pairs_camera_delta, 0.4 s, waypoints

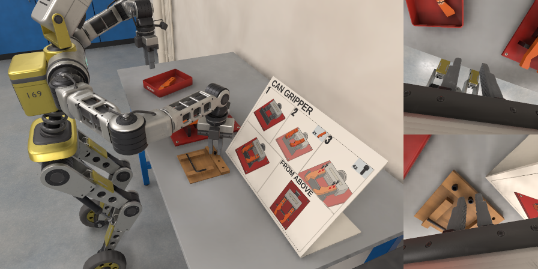R 45 52 971, 1 80 60, 98 11 -15, 17. L -209 -285 1164, 1 80 60, 51 52 -69, 34. Base. Camera 657, 0 -80 -60

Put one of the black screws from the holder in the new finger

R: position x=+0 y=-4 z=-3 grip=-12 | base forward=+0 left=+0 turn_left=+0.0
